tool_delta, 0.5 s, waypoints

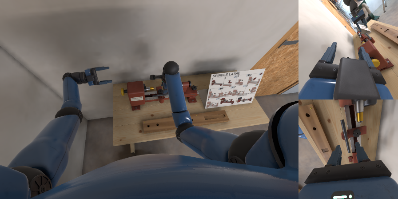R 100 681 481, -4 99 16, -14 -17 98, 45. L -247 581 510, 99 2 16, 8 82 -56, 72. Base. Camera 1711, 0 86 50, 100 0 0

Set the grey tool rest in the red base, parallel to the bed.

R499498481495500500500 L500500500 B500500500
